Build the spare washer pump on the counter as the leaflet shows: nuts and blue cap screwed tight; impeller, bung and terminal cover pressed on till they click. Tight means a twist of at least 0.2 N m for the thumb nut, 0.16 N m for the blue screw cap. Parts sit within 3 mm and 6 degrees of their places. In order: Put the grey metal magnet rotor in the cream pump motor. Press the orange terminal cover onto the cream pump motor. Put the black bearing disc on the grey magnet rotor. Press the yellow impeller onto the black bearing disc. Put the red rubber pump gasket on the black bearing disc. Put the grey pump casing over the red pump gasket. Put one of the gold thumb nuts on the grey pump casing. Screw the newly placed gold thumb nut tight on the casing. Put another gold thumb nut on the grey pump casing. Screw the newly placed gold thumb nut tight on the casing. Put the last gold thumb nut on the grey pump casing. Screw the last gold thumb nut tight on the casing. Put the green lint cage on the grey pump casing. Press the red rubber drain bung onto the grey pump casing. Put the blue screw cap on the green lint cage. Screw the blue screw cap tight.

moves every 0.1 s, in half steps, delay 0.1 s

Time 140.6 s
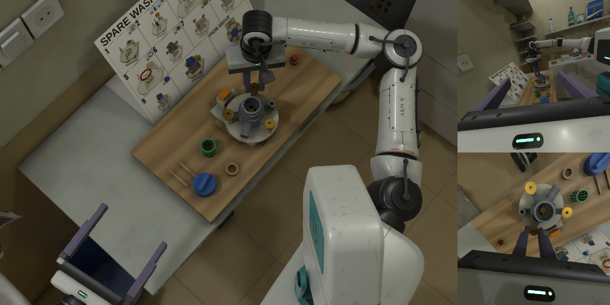C569 R511839424500600500400500509024e584783413 L448789327554507584583510446128e441839228

R500500500500606500500e498492499
R500500500501606498500
R498500499501606498500
R498500499498606499500
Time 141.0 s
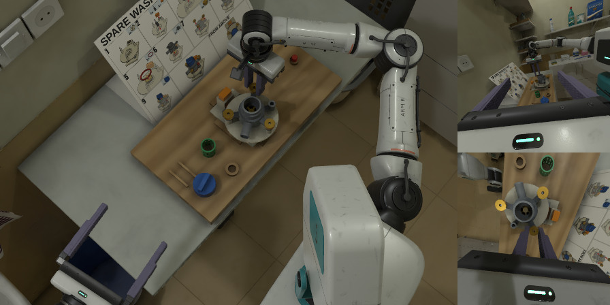C569 R511839424500600500446500584024e584782413 L448789327554507584583510446128e441839228

R498500499498606499500e503496499
R497500501500606500500
R499500502500606500500
R499500502500608500500e498494499
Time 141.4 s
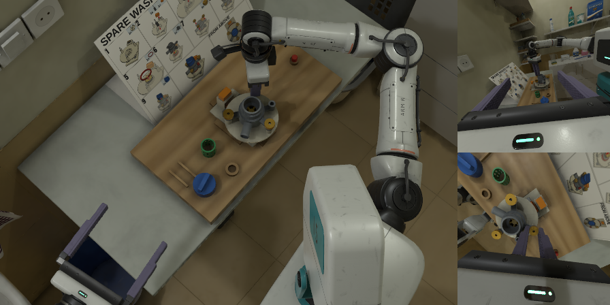C569 R511839424500600500523500597024e584782413 L448789327554507584583510446128e441839228

R499500502500608500500
R499500502500606500500
R500500500500606500500
R500500500500608500500e501492498
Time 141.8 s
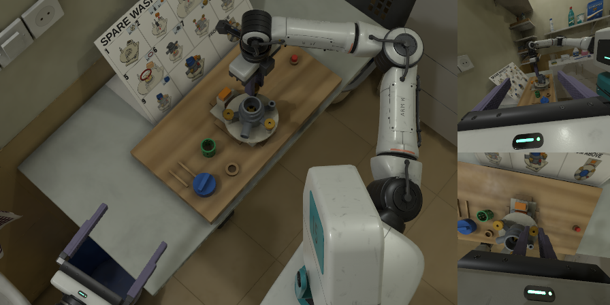C569 R511839424500600499586501551024e584781413 L448789327554507584583510446128e441839228

R500500500501608498500
R500500500501608498500
R500500500500608500500
R500500500500608500500
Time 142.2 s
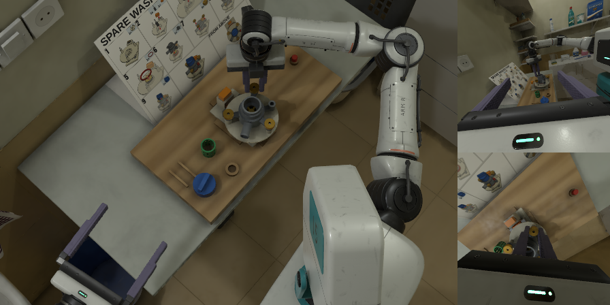C569 R511839424500600500598500482024e585780413 L448789327554507584583510446128e440839228

R500498500498608499500e501490498
R500498500498608499500
R500498500501608498500
R499498502501588498500
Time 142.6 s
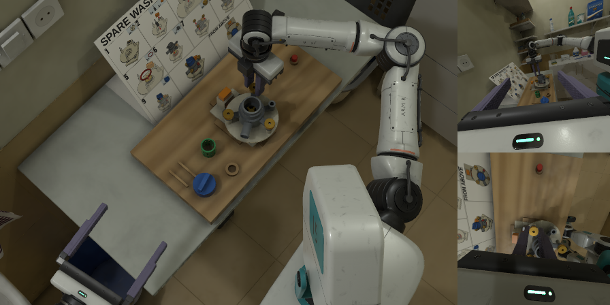C569 R511839424500600499555500417024e585779413 L448789327554507584583510446128e440839228

R499498502500548500500
hold
hold
R497500501500502500510
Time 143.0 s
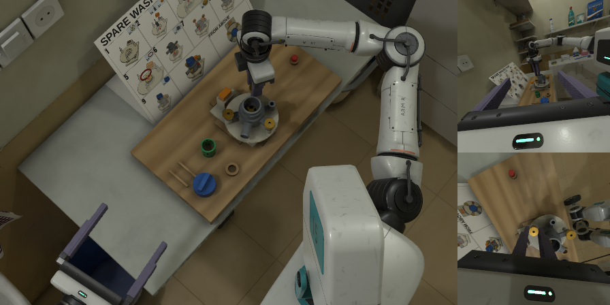C569 R511839424500600499528499404024e585779413 L448789327554507584583510446128e440839228

R499500502500502500507
hold
hold
R500500500
hold
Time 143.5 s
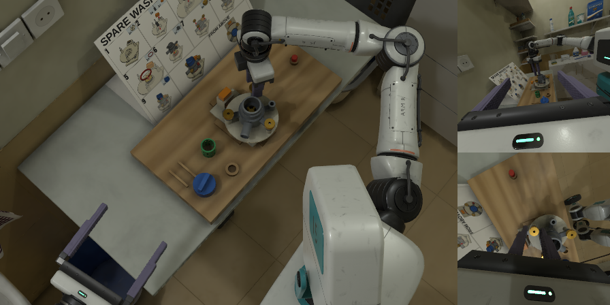C569 R511839424500600499527499404031e584779413 L448789327554507584583510446128e440839228

hold
hold
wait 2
R499476497501490503500
R494454493505478504500
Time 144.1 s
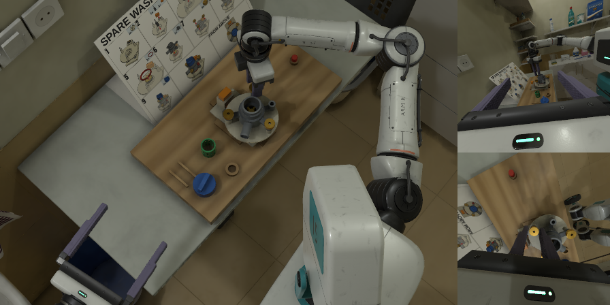C569 R511837424499600500530500405031e585778412 L448789327554507584583510446128e440839228

R480444477512458508500
R463446461519436511525
R453460450524422511500e491478496
R448478445527418508500e486480496
